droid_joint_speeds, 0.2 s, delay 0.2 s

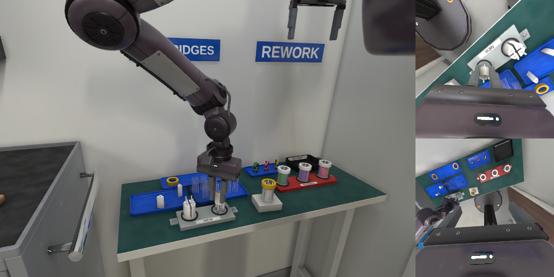R joints 153 -5 -137 100 -25 54 -160, 443 30 496, 0 0 -100, 0 -100 0, 110. L joints 36 63 -81 102 -54 -29 86, 323 292 68, 0 0 -100, 52 85 0, 20. Torso joints 923. Base. Camera -216 367 439, 94 -8 -34, -8 -100 2

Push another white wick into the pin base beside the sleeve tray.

[0.00, 0.00, 0.00, 0.00, 0.00, 0.00, 0.00, 0.00, -0.03, -0.04, -0.01, -0.07, 0.06, 0.00, -0.05, 0.83, 0.000, 0.000, 0.000, 0.00]
